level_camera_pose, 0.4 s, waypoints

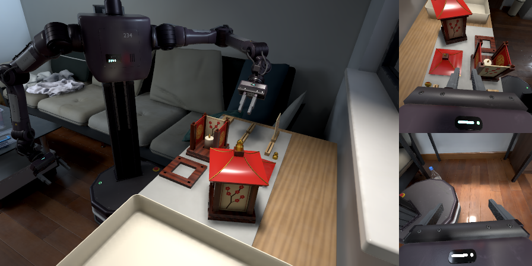R -669 815 931, 77 57 -27, -32 0 -95, 110. L 205 385 878, -34 67 -66, -89 0 46, 28. Base. Camera 1338, 3 50 87, 100 -5 0
R333704483577557473468500405110 L551596469466567434411500546028 B500500500

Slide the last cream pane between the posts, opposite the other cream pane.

L581604488466567434411500546028
